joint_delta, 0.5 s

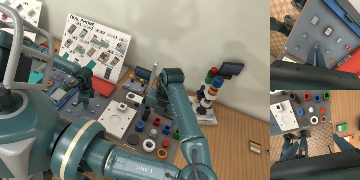R joints 5 106 18 122 -64 100 -144, 309 -368 1052, 0 0 -100, 0 -100 0, 110. L joints 86 16 -100 101 -96 80 19, 392 3 818, 0 0 -100, 92 39 0, 8. Torso joints 332. Base. Camera -194 -404 1675, 68 19 -71, 40 -91 14

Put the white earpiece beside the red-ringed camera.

L523631508487528507222497 B500500500
